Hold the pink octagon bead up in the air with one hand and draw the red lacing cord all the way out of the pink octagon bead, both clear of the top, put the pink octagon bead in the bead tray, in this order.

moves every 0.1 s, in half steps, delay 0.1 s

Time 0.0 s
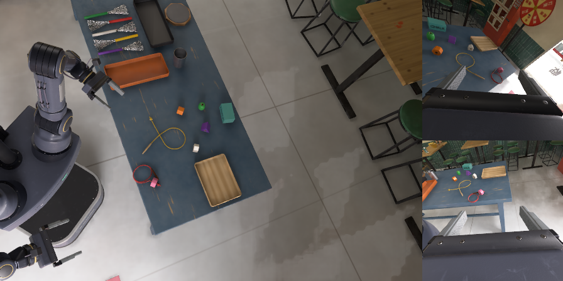C566 R451840277578544545546508412110e355759272 L473841411581532451465458416110e425755399

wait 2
L502504500500500502500
L508512498500502504500
L514518499500504506500
L518526497502504510500
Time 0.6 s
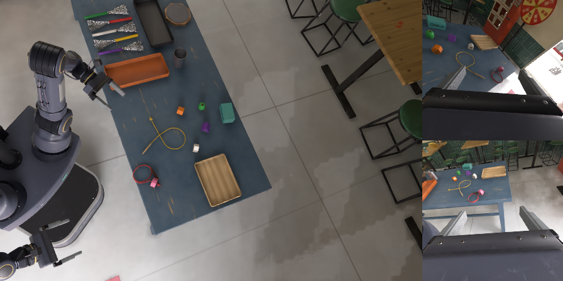C566 R451841277578544545546508412110e355759272 L474842411580534450465458416110e426755400

R498498500 L524534495501504512500
L530540491501504516500
L535544488503506518500
L539550484505508518500
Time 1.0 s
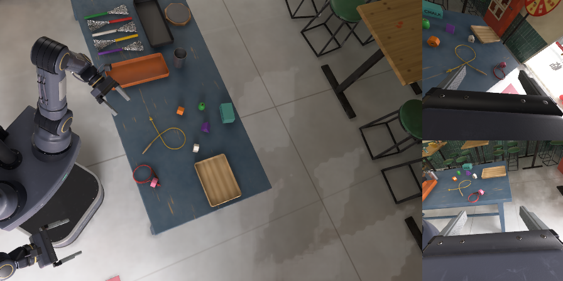C566 R451840277578544545546508412110e355759272 L480850409574542447467455417110e427756404

L543552478507506518500
L547554472509506520500
L550554466511506521500
L552554459513508521500
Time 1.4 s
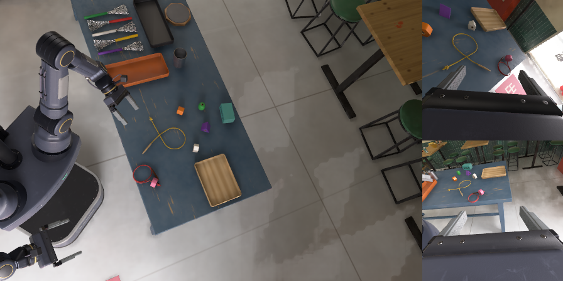C566 R451840277578544545546508412110e355759272 L490862404564555446469455417110e429758411

L551552448515506521500e533514518
L549548442517506519500
L551550430519506519500
L546544426521504517500
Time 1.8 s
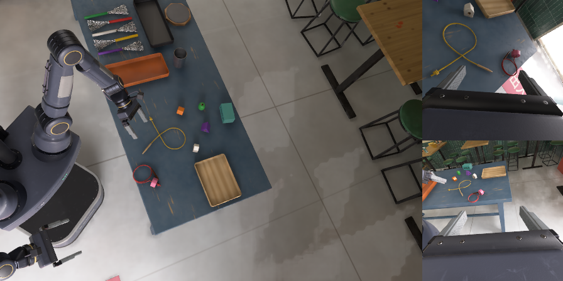C566 R451840277578544545546507412110e355759272 L501873392552569450470459414110e436761415

L538534428521504513500e545512490
L532526423522504509500e547510480
L526520423522504507500
L518512423522502503500
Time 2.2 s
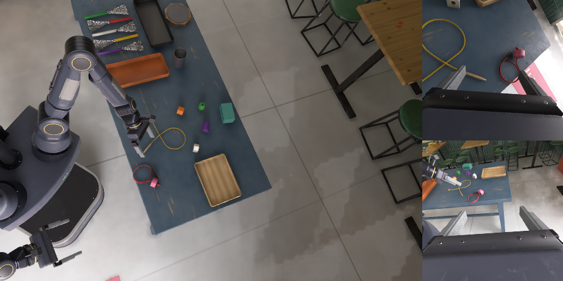C566 R451840277578544545546508412110e355759272 L509880377544580460471471409110e446764414

L512506424522502501500e536506470
L506502428520502501500e532504464
L501498432518502499500e528504461
L497496440516502497500e522504465
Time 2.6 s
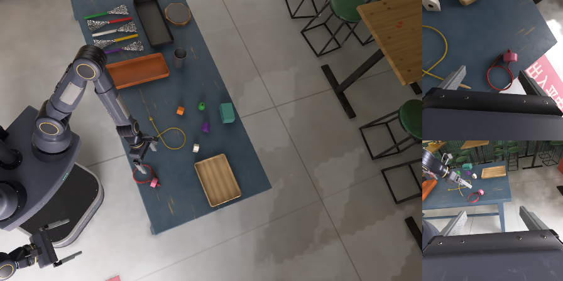C566 R451840277578544545546508412110e355759272 L512882361542586472470485406110e454766408

L494494450514502495500e518502467
L492492456512500495500
L492492464510500496500
L493494472508500496500
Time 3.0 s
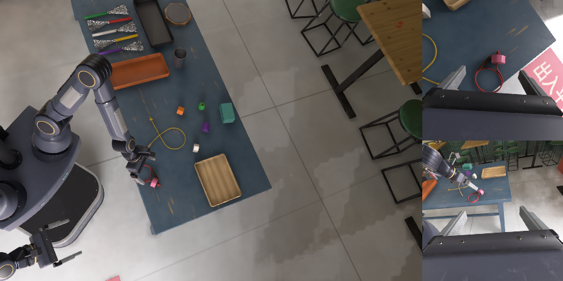C566 R451840277578544545546508412110e355759272 L510881350545587481469496405110e458766400

L495494480506500496500
L495496488
hold
hold
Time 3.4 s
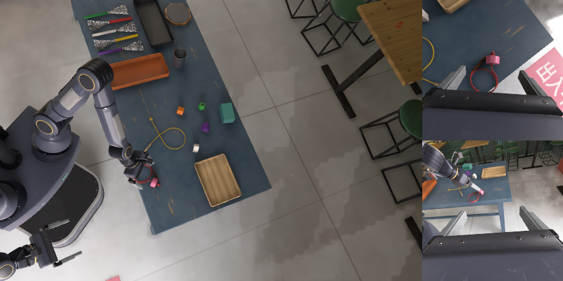C566 R451840277578544545546508412110e355759272 L510880346546587485469500405110e460767397

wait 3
L498498502
hold
hold
L506514498500502500460
L514532495500502500460
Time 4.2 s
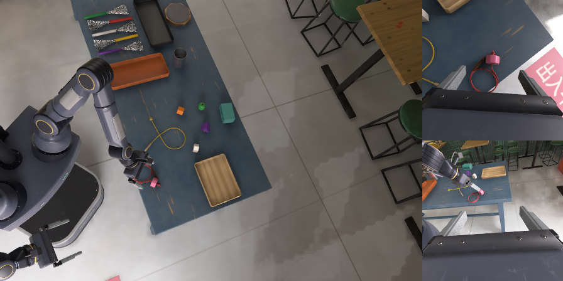C566 R451840277578544545546508412110e355759272 L510880346546587484469500405110e460767397

L524552493502500500460
L528560491
L526556491500500500500
L522542495498500500465
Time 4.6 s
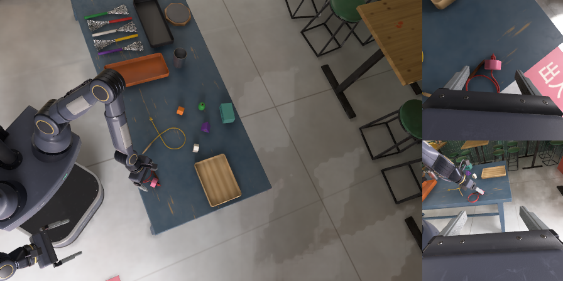C566 R451841277578544545546508412110e355759272 L515892344546588485468501405087e470773392

L514530497
L508518496
L504508498
hold
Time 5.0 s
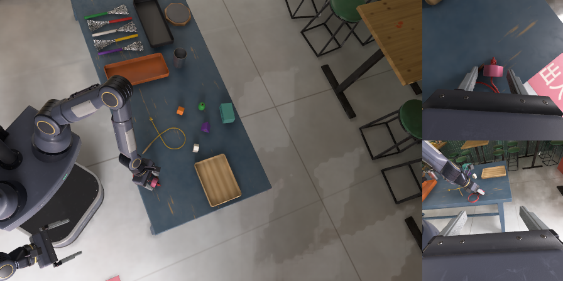C566 R451840277578544545546508412110e355759272 L518898343546588485468500405060e476779390

hold
L498498500500500500460
L498498500500500500460
L500498500500500500460
hold
L498500502
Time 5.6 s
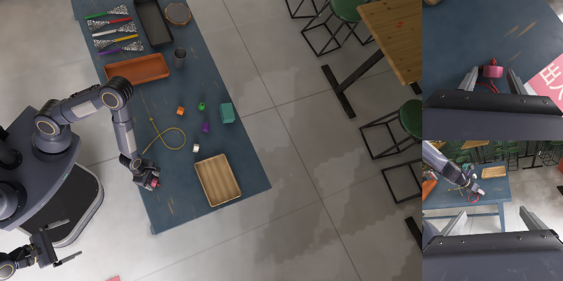C566 R451840277578544545546508412110e355759272 L518898343546588485468500405060e477780390

L498500502500500500460
L498500502500500500490
L498500502500500500490
L498500500500500500490
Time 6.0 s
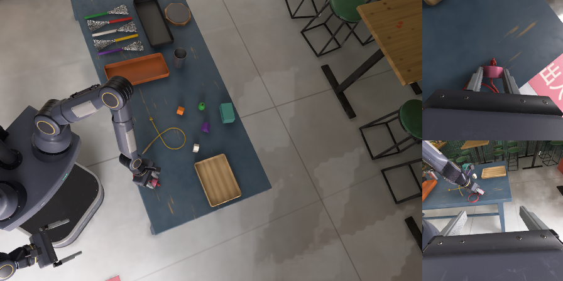C566 R451840277578544545546508412110e355759272 L518898343546588485468500405039e477780390

hold
hold
hold
hold
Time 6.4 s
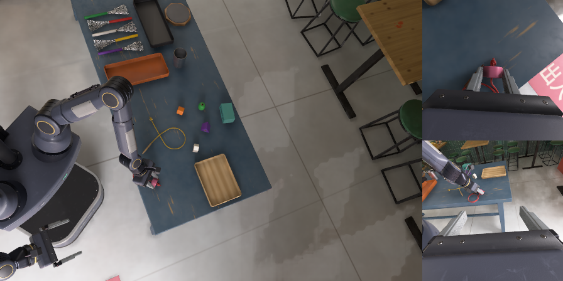C566 R451840277578544545546508412110e355759272 L518898343546588485468500405039e477780390

R511494517498498504460 L498488500
R526490533496496508460 L498478500498502498500
R538488542496494510460 L500468502492510494500
R542488546495494512500 L498466502487520489500
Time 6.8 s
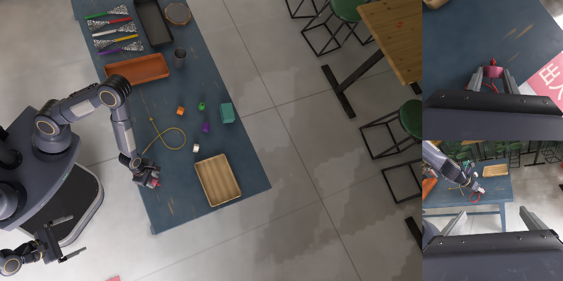C566 R455839281575548545548508413110e355759272 L518895343546587483467499406039e475778391

R544486550493492512460 L498462502481526487500
R543484552493492512460 L496462500481528487500
R545484552495494514460 L494462500481530487500
R545486552495494514467 L494462500481530485500
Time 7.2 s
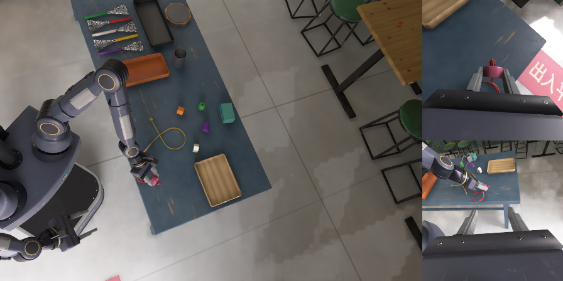C566 R465837292567557547552509415054e360759270 L518887343549579463449492415039e471777404

R545486552493492514500 L494464502481528485500
R546486550493492514500 L494464500479528487500
R546488550495494512500 L492464500479530487500
R544490550495494512500 L494464500481528485500
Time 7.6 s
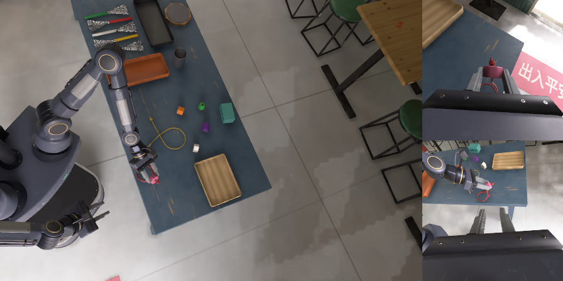C566 R476834303558566548556511418029e371759269 L517880343545567442431486429039e468783425

R542490550495492512500 L494464500481528485500
R542490548493492512500 L492464500481528485500
R540492546493494512500 L490464500479528485500
R538492546495494512500 L490466500479528485500
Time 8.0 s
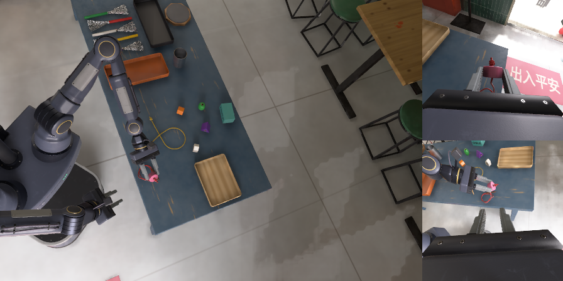C566 R486832314549573548559513421029e384759273 L515872343538554425416485448039e463797444

R538494544495494512500 L492466500481528485500
R536496542496494510500 L490466500481530487500
R534496540496494508500 L488464499481530487500e488594535
R530498538496496508500 L488466499481528487500e493590526
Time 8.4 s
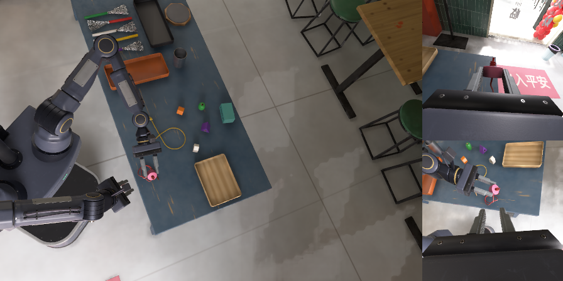C566 R494831323540578547562515423029e396761279 L514865343524538411406488469039e458815456

R528500535496496508500 L490466498481528485500
R526502533498494508500 L490466498479528485500
R525506529498494508500 L488466497481530487500
R521508527498496506500 L488466497481530487500
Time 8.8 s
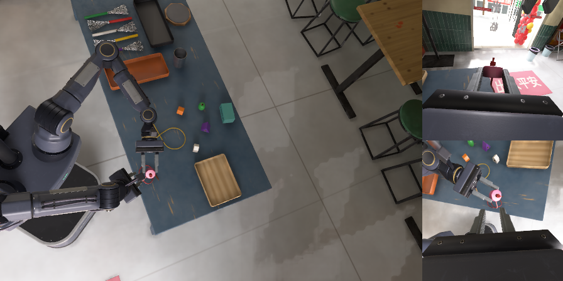C566 R501832331533582547564517425029e406764285 L512858343508523403401496491039e457833460

R517508525498498506500 L490466498481528485500
R513510523498498506500 L490466500481528485500
R511514519498498504500 L490468500481528487500
R507514514498496504500 L490470498483528489500
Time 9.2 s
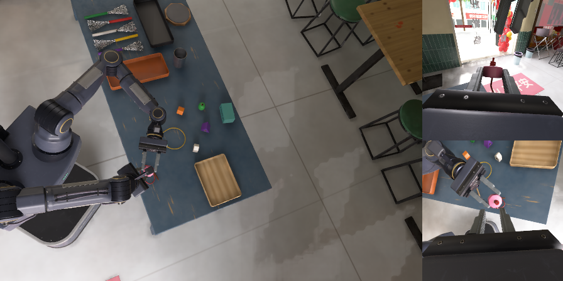C566 R505834336528585545564519426029e413768290 L510851343488509401401506512039e461844458

R504512510 L492476498486520491500
R500508506500498502500 L494482498490514494500e517528483
L494490500494508496500e511520489
hold
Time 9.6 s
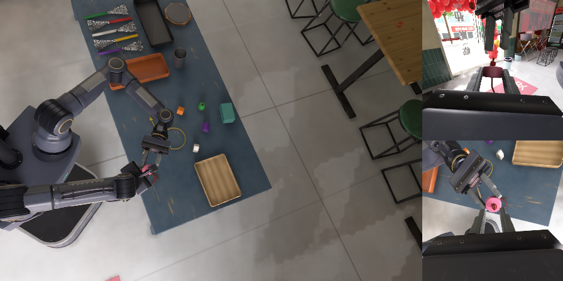C566 R506837338525586545565519427029e417770292 L509847343475501403404514525039e466851454

hold
R498498500
hold
hold
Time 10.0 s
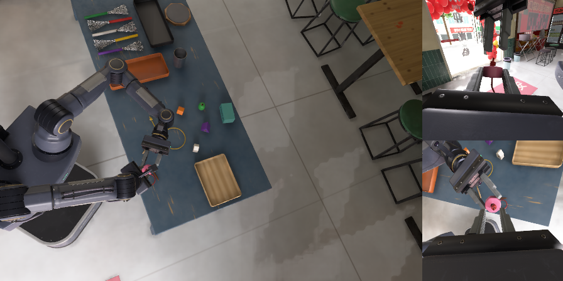C566 R506837338525585545565519427029e417770292 L509847343474501403404514525039e467851453

R496498498 L498498498
R494496498 L496498496
hold
R496498500
hold
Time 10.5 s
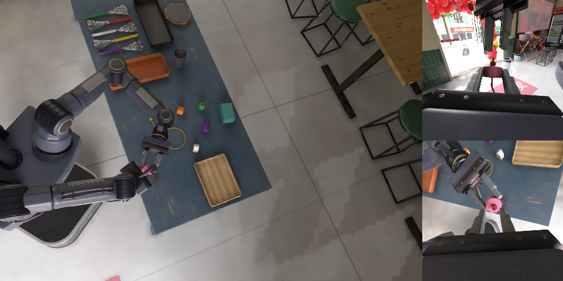C566 R506837338525585545565519427029e417770292 L509847343475501403404514525039e467851453

hold
R502516504
R508532508500502500500
R507534512
R505526512
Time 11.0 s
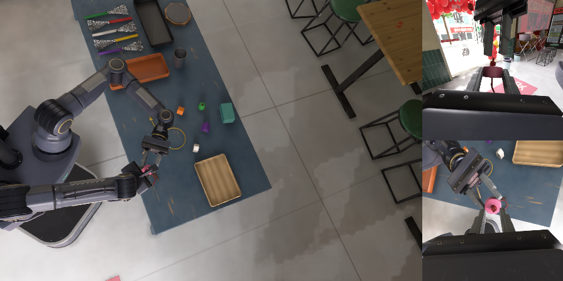C566 R507840339525586545565520427029e418771293 L509847343475501403404514525039e467851453

R502514508
hold
R496500500
R496500500500500500472
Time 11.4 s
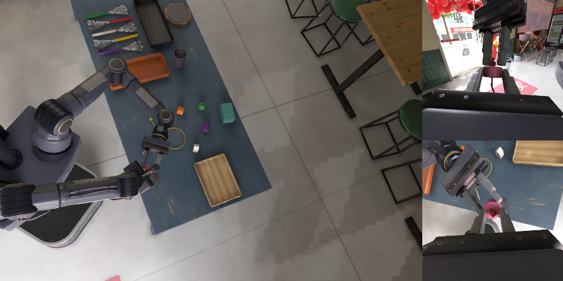C566 R508844341526586545565520426029e420773294 L509847343475501403404514525039e467851453

hold
hold
hold
hold
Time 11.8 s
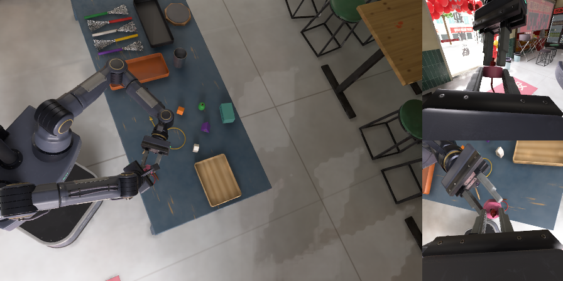C566 R508845341525586545565520426017e420773294 L509847343475501403404514525039e467851453

hold
hold
hold
R494482492
R491464484500498498500
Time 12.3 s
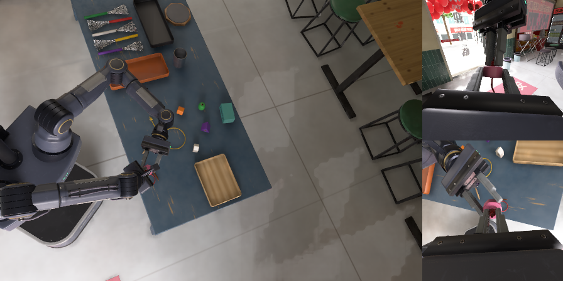C566 R508844341525586545565520426013e420773294 L509847343475501403404514525039e467851453

R485440477500500494500
R483424473500502490500 L498498500
R481408473503504486500 L498500502
R483400473505506482500 L498502504498500500500
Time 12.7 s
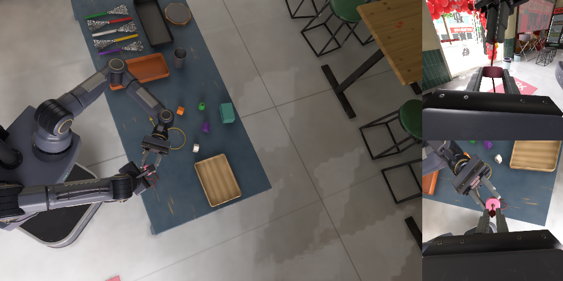C566 R506831336530584545565516426013e414768291 L509847343474501403404514525039e467851453

R485396475505506480500 L498504506
R487394477503506480500 L498504506
R489392479503508480500 L498504508498500502500
R489392481505508478500 L498504508
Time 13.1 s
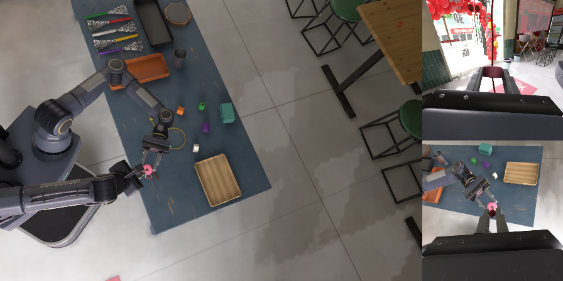C566 R503808331544577546563509423013e402762287 L509848344474499403404514525039e466852453

R489392483505506478500 L498506508
R489390483505506478500 L498506508
R491388484505508476500 L500506510498500500500
R491390486505508476500 L500506510
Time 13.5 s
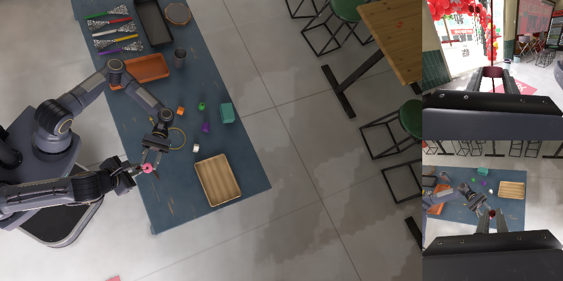C566 R501785328558567546560502420013e392758286 L509850346474498403404514525039e465854454

R491390486505508476500 L500506510
R491388486505508474500 L500506510500500502500
R491386486505508474500 L498506510
R491386486505510474500 L498506510498498500500
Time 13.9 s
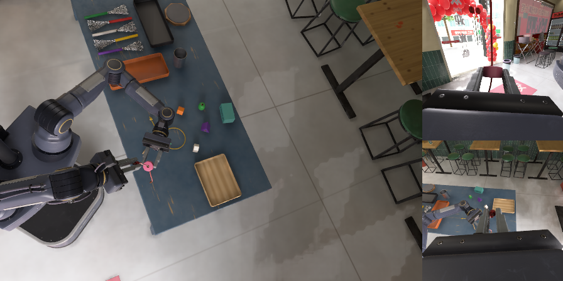C566 R500761325572554544555495417013e386757285 L510851348475497403404513525039e464855455

R491390486505510474500 L498506508498498500500
R491394488505508474500 L498504506
R491402488505508476500 L498502506
R493410488505508478500 L498502504
